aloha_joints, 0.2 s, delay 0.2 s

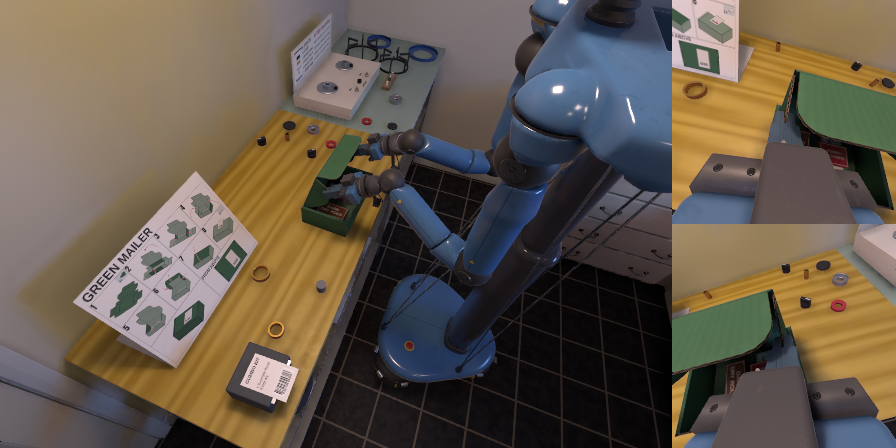R joints -25 -11 123 -29 -61 33, 523 -117 179, 84 -7 -53, -10 -99 -2, 2. L joints -24 -10 123 -26 -61 30, 527 113 181, 84 5 -53, 7 -100 2, 2. Torso joints 828. Base. Camera 224 821 1003, 22 -58 -79, -92 -39 3
[-0.416, -0.173, 2.141, -0.458, -1.060, 0.528, 0.03, -0.429, -0.184, 2.141, -0.499, -1.066, 0.579, 0.02, 0.828, 0.000, 0.000, 0.000]

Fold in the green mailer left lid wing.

[-0.502, -0.336, 1.962, -1.042, -0.634, 1.148, 0.00, -0.522, -0.345, 1.962, -1.094, -0.667, 1.211, 0.00, 0.828, 0.000, 0.000, 0.000]
